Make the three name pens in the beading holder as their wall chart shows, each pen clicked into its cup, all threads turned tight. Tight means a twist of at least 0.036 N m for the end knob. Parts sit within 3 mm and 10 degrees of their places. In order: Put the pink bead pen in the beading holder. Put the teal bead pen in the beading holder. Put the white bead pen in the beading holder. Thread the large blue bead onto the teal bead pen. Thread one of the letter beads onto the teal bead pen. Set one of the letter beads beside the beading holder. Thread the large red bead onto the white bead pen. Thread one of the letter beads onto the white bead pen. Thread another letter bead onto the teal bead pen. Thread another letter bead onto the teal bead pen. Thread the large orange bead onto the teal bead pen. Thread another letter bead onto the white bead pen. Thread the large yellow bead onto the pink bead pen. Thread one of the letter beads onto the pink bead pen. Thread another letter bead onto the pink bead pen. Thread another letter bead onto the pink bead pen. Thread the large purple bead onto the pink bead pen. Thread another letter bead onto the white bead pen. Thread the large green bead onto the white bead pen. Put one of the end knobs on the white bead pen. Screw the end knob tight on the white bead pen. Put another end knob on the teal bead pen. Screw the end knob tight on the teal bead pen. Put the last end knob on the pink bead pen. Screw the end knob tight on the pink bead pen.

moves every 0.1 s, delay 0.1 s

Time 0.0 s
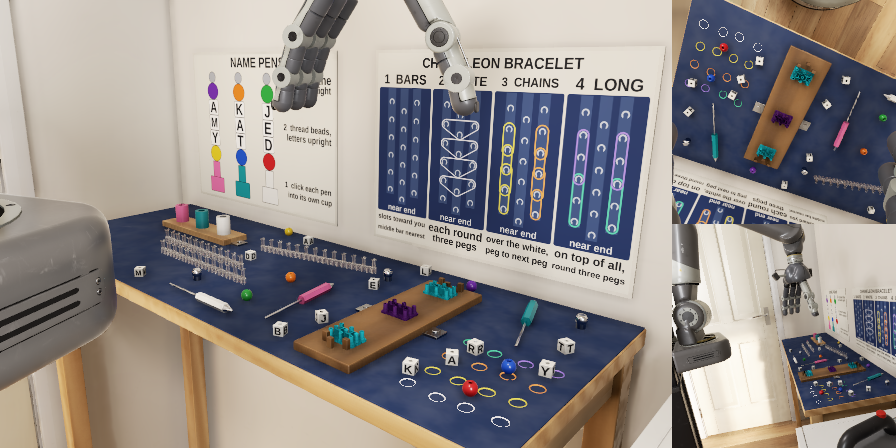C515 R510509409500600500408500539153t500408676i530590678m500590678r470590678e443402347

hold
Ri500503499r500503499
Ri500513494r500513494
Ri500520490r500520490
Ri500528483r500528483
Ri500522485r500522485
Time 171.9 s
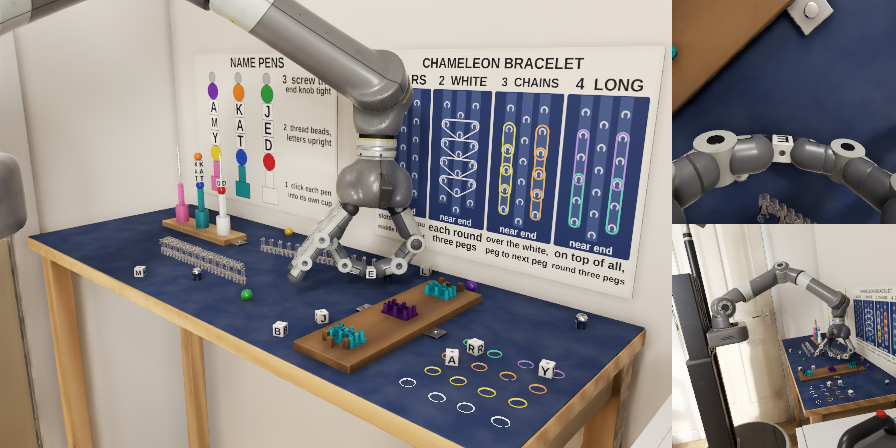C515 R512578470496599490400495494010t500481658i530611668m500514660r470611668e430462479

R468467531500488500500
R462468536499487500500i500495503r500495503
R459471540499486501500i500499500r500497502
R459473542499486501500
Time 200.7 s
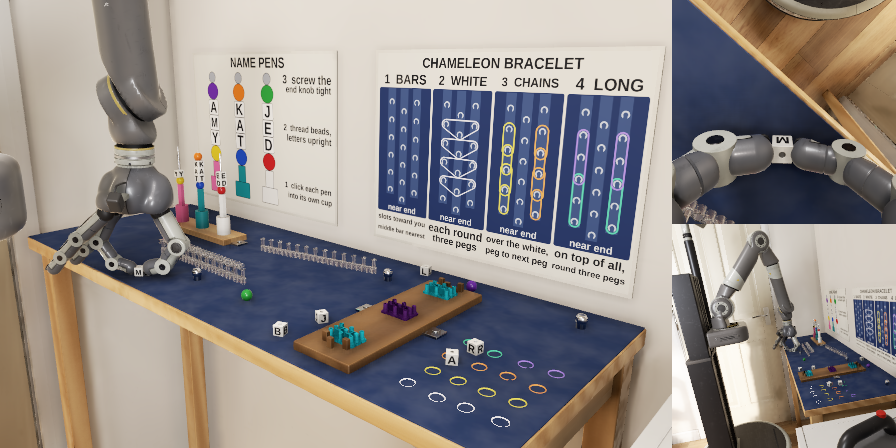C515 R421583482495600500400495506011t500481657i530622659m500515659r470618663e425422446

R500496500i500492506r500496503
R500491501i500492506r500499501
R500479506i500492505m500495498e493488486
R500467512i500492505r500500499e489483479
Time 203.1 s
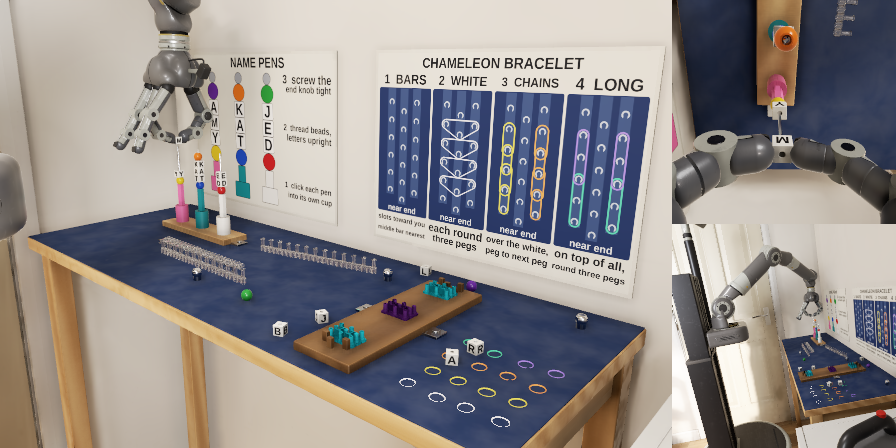C515 R421540556497600496432494427010t500481658i530601674m500514660r470605672e425438466

R500501499t500504498i500497502m500494497
R500504500i500497502r500502498
R500509500500500499500
R500513500
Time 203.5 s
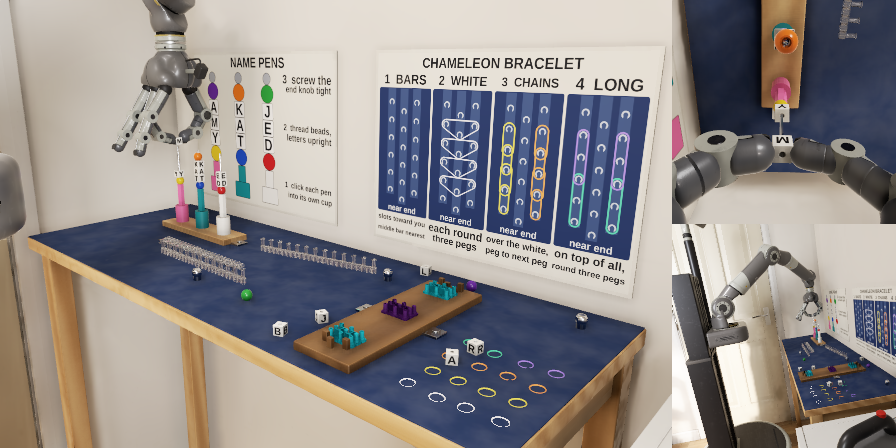C515 R421541556500600498431498428010t500481658i530598675m500514660r470608670e424437465

R499519500i500498501r500495503
R500524500r500493504
R500522500
R500515499
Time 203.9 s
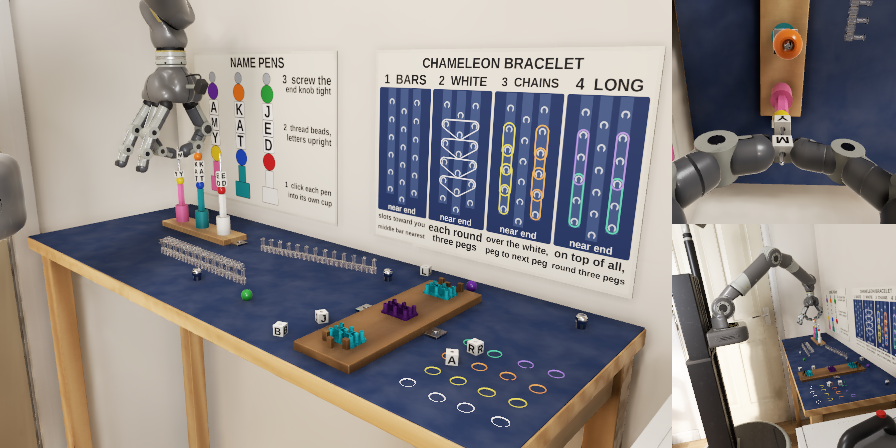C515 R421549556501600497431499428010t500481658i530596676m500514660r470604672e424440467

R500506500t500503499i500499500r500496502
hold
R500500500
hold
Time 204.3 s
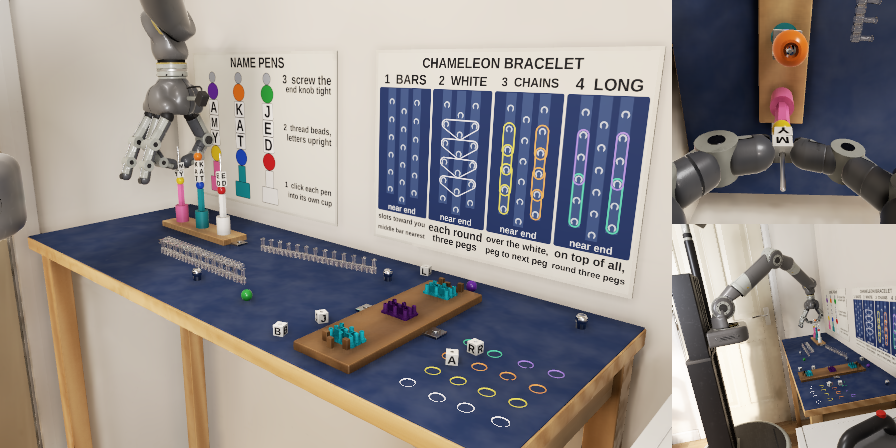C515 R421553556501600498431499428010t500481658i530594677m500514660r470599675e425442468

Rm500496498r500499500
R500500500t500501500m500498500
R500501500t500499500m500501500r500501500
Rt500498500m500502500
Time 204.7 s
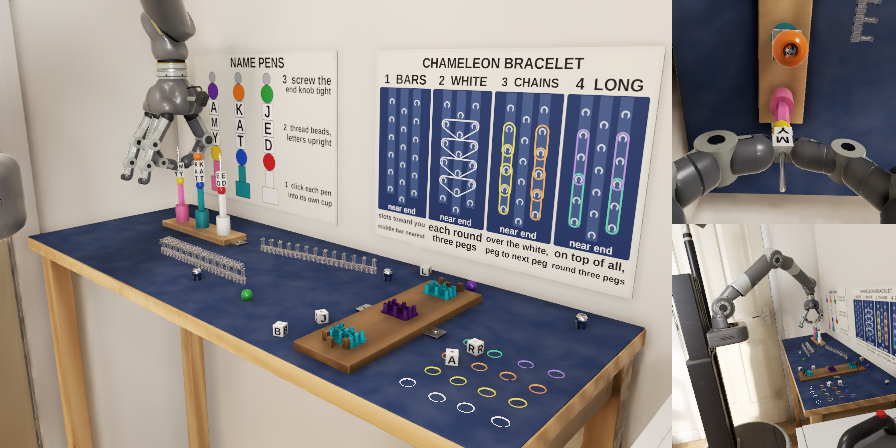C515 R421554556501600498431499428011t500481658i530594676m500515660r470597675e425441468

R500499499t500496499m500503499
R501493498500502500500t500495500m500504500
R504484495500505500500t500495500i500514492m500506500r500512493
R511474486500513501500t500497500i500520489r500518488
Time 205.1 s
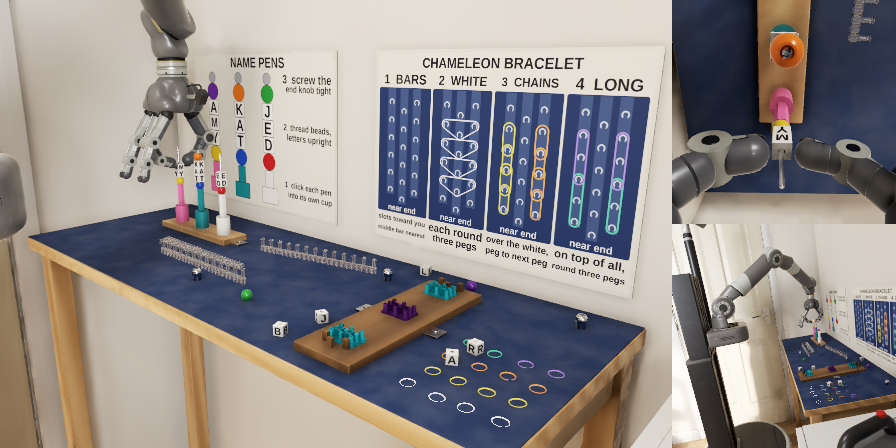C515 R421552555501600498429499429018t500477658i530595676m500518660r470599675e425441468

R518467476500523501500i500520488r500517488
R527469465500531500500i500517488r500514489
R533475456499536500500i500512491r500510492
R537483451499538501500
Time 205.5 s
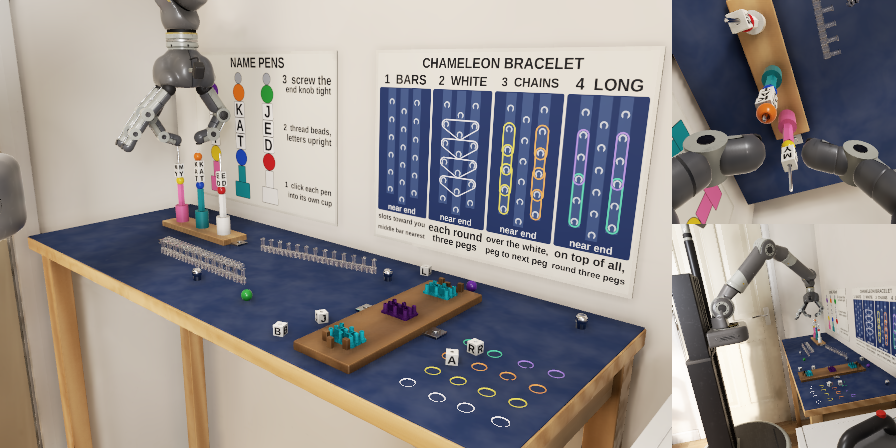C515 R431539543500600498408499461024t500475657i530618662m500522660r470619661e425430457

R539490450500538501500i500504497
R540497448499538501500r500501499
R539500448499538501500r500501499
R538504449500538501500
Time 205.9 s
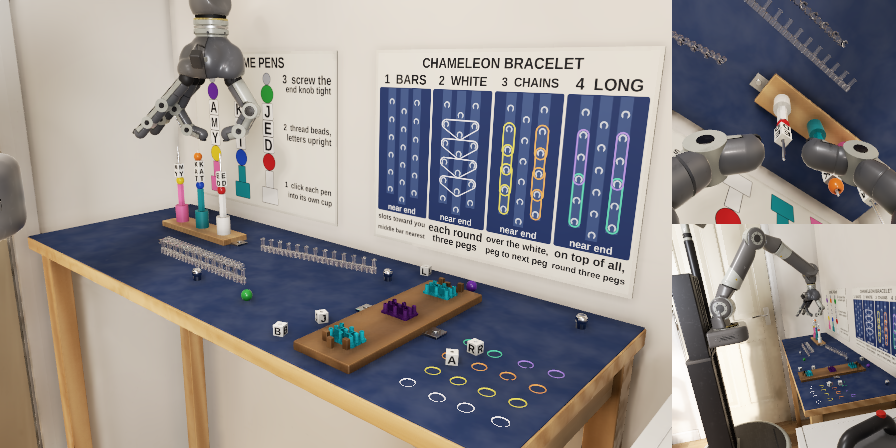C515 R448535521497600499402498520025t500475657i530625657m500522660r470624658e425418441

R538506449500538500500
R539508449499538500500
R538510449499538500500
R537512449500537500500
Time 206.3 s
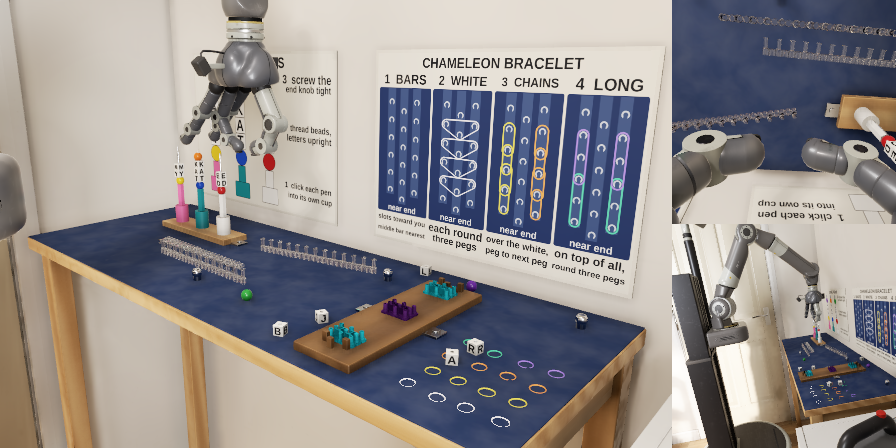C515 R466538498497600501430497572025t500475657i530624657m500522660r470624657e424413430

R538513449500537500500
R538515450500538500500
R537516451500538500500
R536516450500538499500
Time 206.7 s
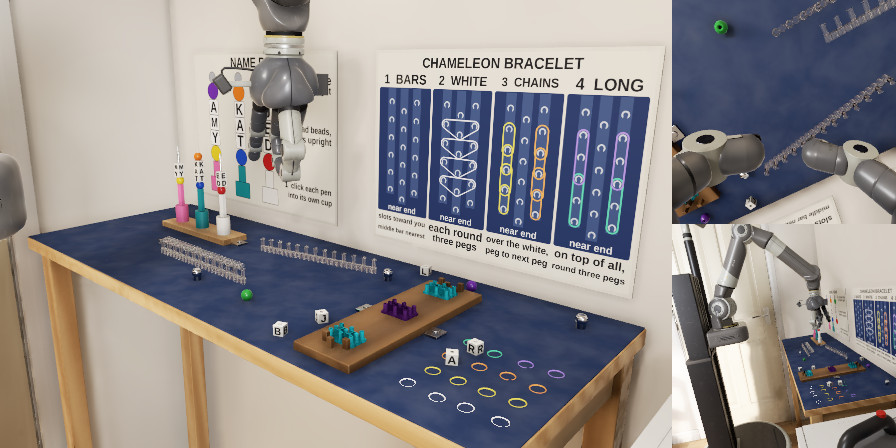C515 R483545476498600503482496598025t500475657i530624657m500522660r470624657e427412424

R536517450500538499500
R536519451500537499500
R537520451500537499500
R536520451500538499500
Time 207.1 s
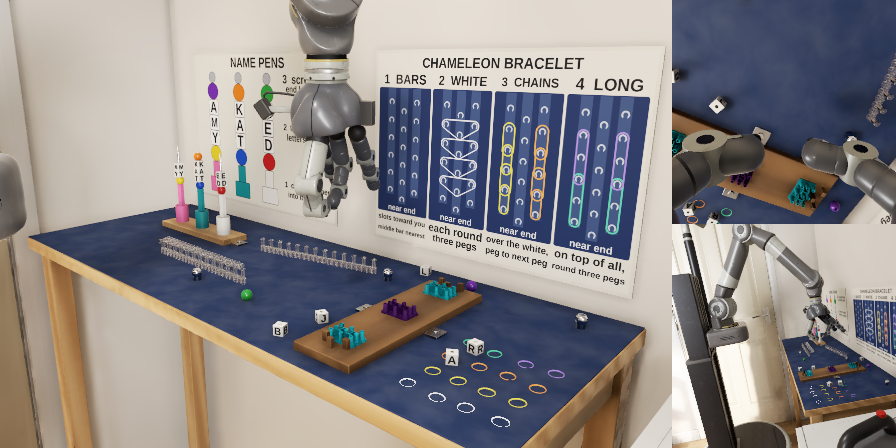C515 R500553455501600504540496592025t500475657i530624657m500522660r470624657e434415421

R536521451500538499500
R535522452499537499500
R535524453499537499500
R534525453500538499500
